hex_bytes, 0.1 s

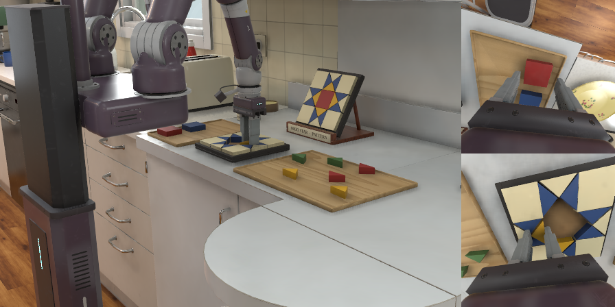R 39 455 1754, 0 100 -1, -55 0 83, 27. L -215 441 2004, 1 100 0, -60 0 80, 70. Base. Camera 499, -1 27 96, 100 4 0

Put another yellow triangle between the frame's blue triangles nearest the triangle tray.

7FF7FE80780080080099F80080080080080080040C800800800
